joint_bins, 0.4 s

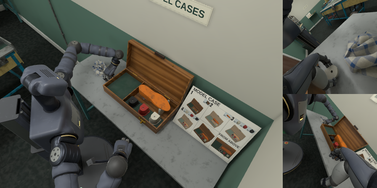R joints 121 91 -85 129 130 -84 -24, 310 -279 271, 0 0 -100, 34 94 0, 76, tips 15 1 125, 21 92 126, 4 93 126, -12 93 122, -27 92 108. L joints 83 75 -97 93 112 -105 -138, 366 432 23, 0 0 -100, 92 39 0, 41, tips 16 -20 124, 23 -76 125, 6 -76 125, -10 -40 61, -21 -40 55. Torso joints 606. Base. Camera 321 -561 1122, 18 56 -81, 95 -30 0

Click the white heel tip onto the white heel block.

131 127 125 128 128 128 128 202 128 128 128 128 128 128 128 128 128 128 128 128 128 128 128 168 130 131 134 152 95 156 68 127 126 128 128 128 128 128 129 127 128 127 125 128 128 126 128 128 128 128
